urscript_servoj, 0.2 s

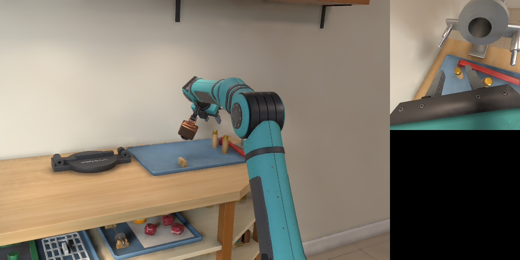R joints 26 26 71 -42 54 -115, 879 -531 137, 23 -70 -67, -96 -28 -2, 50. Camera -286 674 530, 70 -66 -26, -68 -73 4
servoj([0.4528, 0.4517, 1.2413, -0.7255, 0.9371, -2.0124])
rq_move(140)

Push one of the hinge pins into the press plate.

servoj([0.4605, 0.4755, 1.2436, -0.7527, 0.9311, -1.9937])
